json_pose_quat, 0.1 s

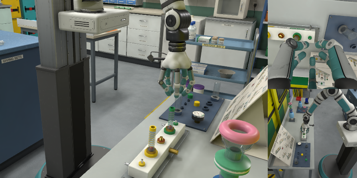R 537 -196 158, 10 -4 -99, 83 56 6, 38, tips 0 -28 147, 25 -8 147, 16 21 147, -16 22 147, -26 -8 147. Base. Camera 720 -1065 515, -35 86 -38, 92 39 4
{"arm": {"position": [0.537, -0.196, 0.158], "rotation": [0.053, 0.468, 0.882, 0.003], "gripper": 0.038, "thumb": [0.000, -0.028, 0.147], "index": [0.025, -0.008, 0.147], "middle": [0.016, 0.021, 0.147], "ring": [-0.016, 0.022, 0.147], "little": [-0.026, -0.008, 0.147]}, "base": [0.000, 0.000, 0.000]}

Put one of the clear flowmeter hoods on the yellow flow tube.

{"arm": {"position": [0.530, -0.142, 0.161], "rotation": [0.052, 0.397, 0.916, 0.003], "gripper": 0.043, "thumb": [0.000, -0.030, 0.147], "index": [0.027, -0.009, 0.147], "middle": [0.017, 0.024, 0.147], "ring": [-0.017, 0.024, 0.147], "little": [-0.028, -0.009, 0.147]}}
